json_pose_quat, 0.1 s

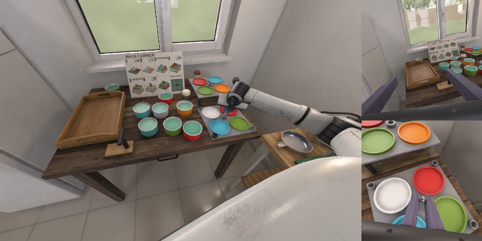R 527 -509 74, 40 -39 -83, -69 -72 0, 15. L 312 377 339, 91 -36 -23, -37 -93 -1, 128. Base. Camera 144 -33 545, 64 -29 -72, -41 -91 0
{"right": {"position": [0.527, -0.509, 0.074], "rotation": [0.110, 0.888, -0.356, 0.271], "gripper": 0.015}, "left": {"position": [0.312, 0.377, 0.339], "rotation": [0.113, 0.768, -0.149, 0.612], "gripper": 0.128}, "base": [0.000, 0.000, 0.000]}

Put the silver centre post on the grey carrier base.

{"right": {"position": [0.527, -0.508, 0.073], "rotation": [0.130, 0.859, -0.421, 0.262], "gripper": 0.000}}
